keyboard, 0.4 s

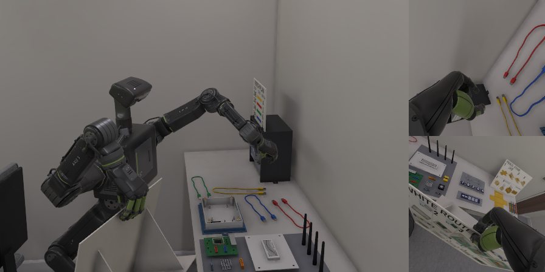R -206 531 975, -26 96 8, 92 27 -27, 0, tips 15 36 124, 21 49 125, 5 49 124, -13 48 121, -28 48 109. L 250 689 1695, -12 82 55, -98 -2 -18, 17, tips 15 -24 124, 15 -69 125, 6 -43 75, -10 -40 66, -21 -39 59. Base. Camera 905, -1 32 95, 100 2 0

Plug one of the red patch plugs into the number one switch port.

L> d39 f80 s2 i7 q6 j1 x1
